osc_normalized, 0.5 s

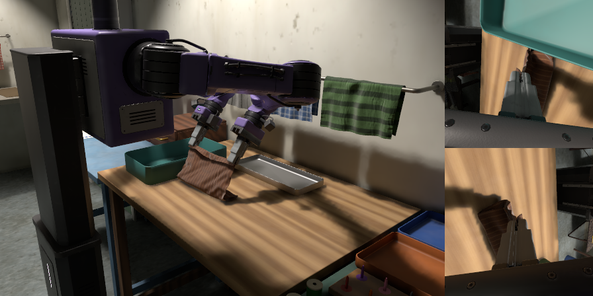R 370 -94 131, -60 1 -80, -80 0 60, 2. L 370 119 131, -60 0 -80, 80 -1 -60, 2. Base. Camera -330 -939 536, 58 75 -32, 79 -62 -1

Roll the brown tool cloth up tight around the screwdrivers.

[0.143, 0.001, -0.130, -0.001, 0.005, 0.001, 0.91, 0.133, 0.000, -0.123, 0.000, 0.000, 0.000, 0.91, 0.000, 0.000, 0.000]
